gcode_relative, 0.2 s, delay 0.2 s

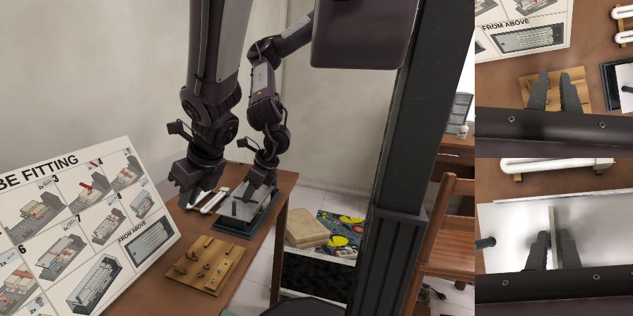R 279 58 64, 39 0 -92, 0 -100 0, 16. L 332 290 155, 41 -11 -91, -26 -97 0, 15. Base. Camera 24 727 454, 37 -86 -35, -91 -40 2

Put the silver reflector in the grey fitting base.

T1 G91 G1 X-3.3 Y-3.0 Z19.4 A-0.4 B1.4 C4.6 S45.8
T2 G91 G1 X-4.9 Y-12.7 Z-3.6 A1.2 B1.3 C-7.5 S30.1
